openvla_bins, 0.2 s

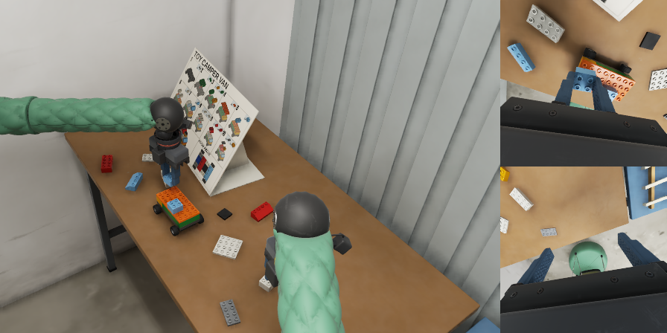R 67 241 861, -5 76 65, 46 59 -66, 110. L -220 29 1312, -5 76 65, 73 47 -49, 30. Base. Camera 993, 5 -76 -65

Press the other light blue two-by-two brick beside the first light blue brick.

128 128 128 128 128 128 255 149 143 106 125 145 142 1 128 128 128
